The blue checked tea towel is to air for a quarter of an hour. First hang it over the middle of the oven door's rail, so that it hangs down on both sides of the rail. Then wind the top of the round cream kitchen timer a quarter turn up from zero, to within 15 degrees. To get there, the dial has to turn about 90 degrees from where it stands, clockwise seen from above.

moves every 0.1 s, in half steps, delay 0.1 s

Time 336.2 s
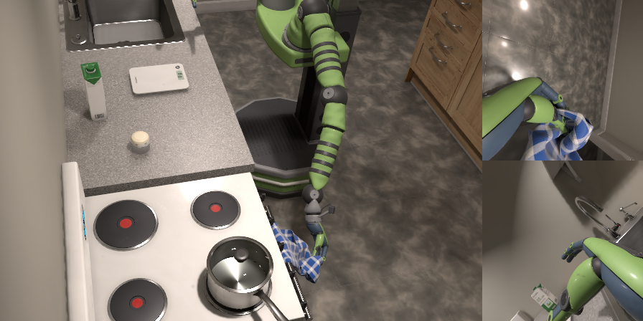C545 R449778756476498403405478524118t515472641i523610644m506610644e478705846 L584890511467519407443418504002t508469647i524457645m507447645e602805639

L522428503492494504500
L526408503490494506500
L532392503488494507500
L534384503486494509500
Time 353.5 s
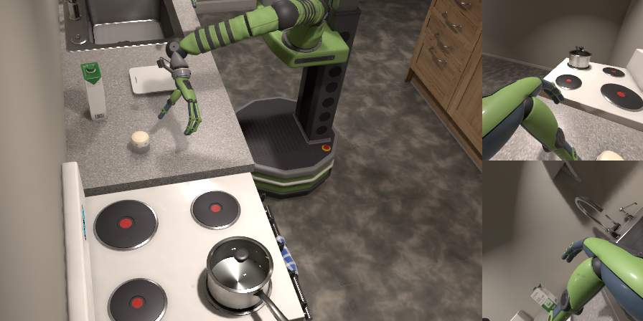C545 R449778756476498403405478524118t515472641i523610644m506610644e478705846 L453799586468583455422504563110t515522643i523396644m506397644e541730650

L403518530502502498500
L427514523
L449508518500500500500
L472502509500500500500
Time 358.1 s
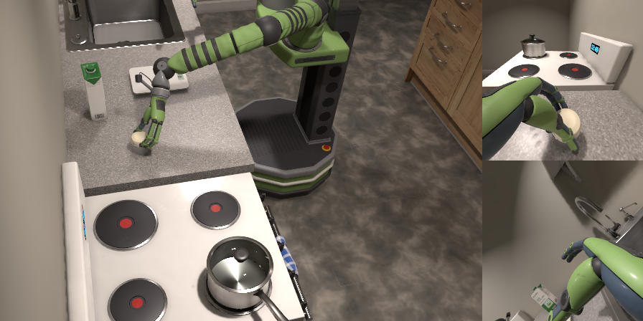C545 R449778756476498403405478523118t515472641i523610644m506610644e478705846 L430814582451584475461504592061t517501646i523425644m506425643e535743648

L502518496502530498500
L502518498502530498500
L502520498502530498500
L502520498500530500500
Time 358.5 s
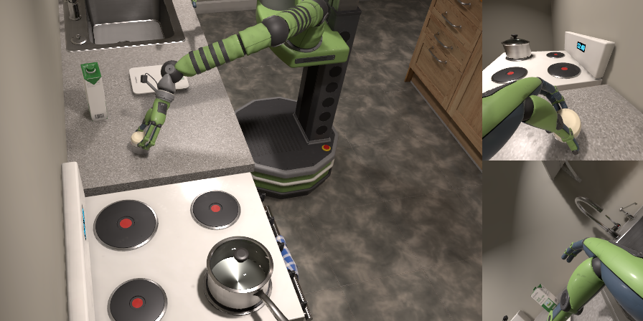C545 R449778756476498403405478524118t515472641i523610644m506610644e478705846 L430814582448584484476504597061t517501646i523426643m506425643e540742646

L500518498500530500500
L500520498500530500500
L500520498500530498500
L500518498500530498500
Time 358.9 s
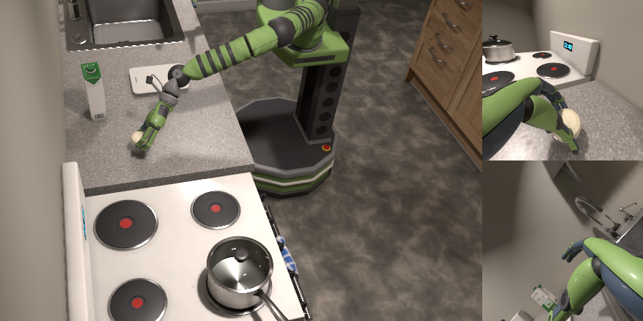C545 R450778756476498403405478524118t515472641i523610644m506610644e478705846 L430814581446584494496504600061t517501646i523426643m506425643e546741643

L500520498500530500500
L500520498502530500500
L500520498502530500500
L500520498500530498500
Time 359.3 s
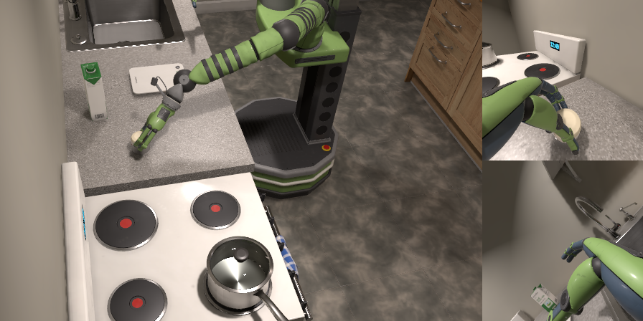C545 R449778756476498403405478524118t515472641i523610644m506610644e478705846 L430814581446584503512504599061t517501646i523426643m506425643e548742642

L500520498500530498500
L498520498500530500500
L498520500500528500500
L498520500500528500500
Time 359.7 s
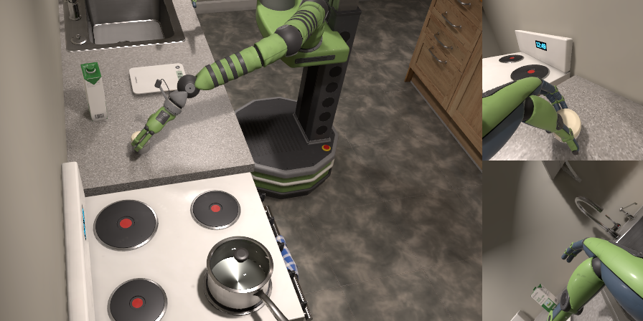C545 R449778756476498403405478524118t515472641i523610644m506610644e478705846 L430814581447584513530504595061t517502646i523426643m506426643e551747640

L498520500500530498500
L498520500500530498500
L498520500500530500500
L498522500500530500500
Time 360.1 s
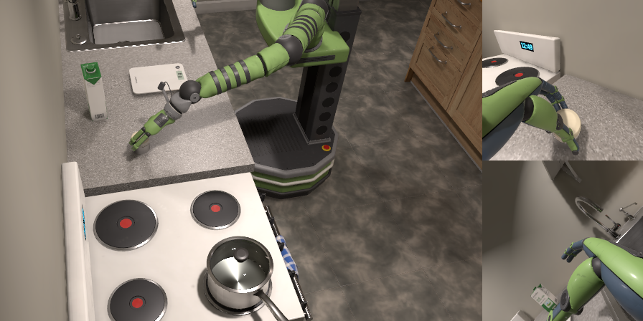C545 R449778756476498403405478524118t515472641i523610644m506610644e478705846 L429814581451584522546504589061t517502646i523426643m506426643e553755638

L498522500500530500500
L496520500500530500500
L496522502500528500500
L498522502500522500500
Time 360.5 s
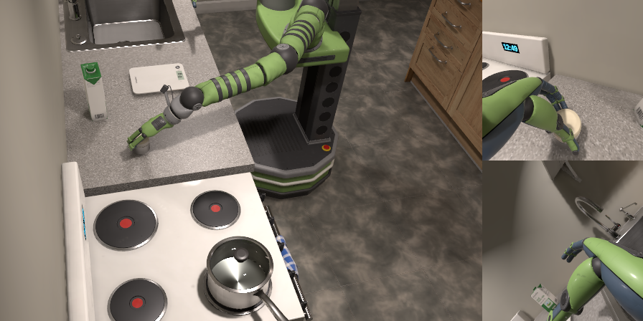C545 R449778756476498403405478524118t515472641i523610644m506610644e478705846 L429814581455584531562504579061t517502646i523426643m506426643e550764638

L498520504500516498500
hold
hold
L500520504
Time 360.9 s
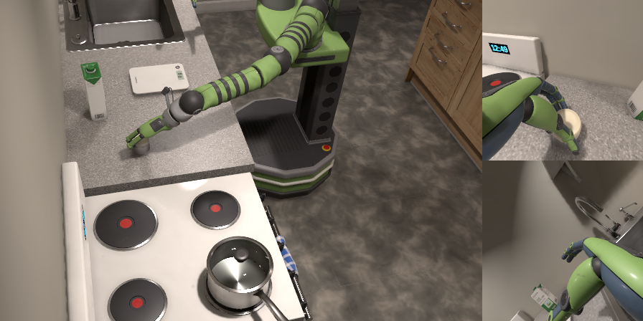C545 R449778756476498403405478524118t515472641i523610644m506610644e478705846 L429814581458584534568504573061t517502646i524426643m506426643e544768640

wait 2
L500512504t499488502i499508498m500504499
L500504504t501500500i500500501m500501500
L500500504t500501500i500499500m500499500
L500496506t500501503i500498500m500498500
